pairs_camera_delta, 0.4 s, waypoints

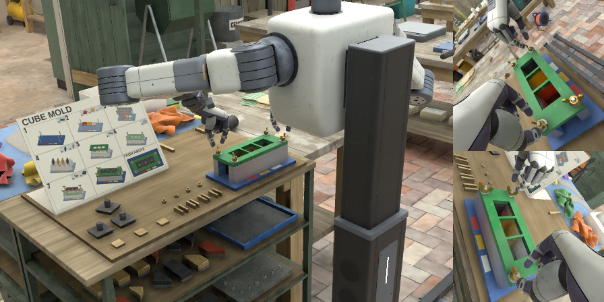R 184 -76 1896, 5 91 41, -99 0 14, 8, tips 15 30 124, 15 63 125, 6 44 74, -10 40 65, -21 39 59. L -28 -31 1820, 3 91 41, -78 28 -56, 10, tips 15 -29 125, 15 -65 126, 7 -44 74, -10 -40 66, -21 -39 60. Base. Camera 861, -4 -91 -41

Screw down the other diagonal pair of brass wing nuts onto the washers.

R: position x=+0 y=+0 z=+0 rotation rx=-2.1 ry=-31.9 rz=-14.1 grip=+2 thumb thumb_x=+0 thumb_y=-1 thumb_z=+0 index index_x=+0 index_y=+2 index_z=+0 middle middle_x=+0 middle_y=+0 middle_z=+1 ring ring_x=+0 ring_y=+0 ring_z=+1 little little_x=+0 little_y=+0 little_z=+0 | L: position x=+2 y=+1 z=+0 rotation rx=-1.5 ry=-33.0 rz=-15.5 grip=-1 thumb thumb_x=+0 thumb_y=+0 thumb_z=+0 index index_x=+0 index_y=+1 index_z=+0 middle middle_x=+0 middle_y=+0 middle_z=+0 ring ring_x=-1 ring_y=+0 ring_z=+0 little little_x=+0 little_y=+0 little_z=+0 | base forward=+0 left=+0 turn_left=+0.0
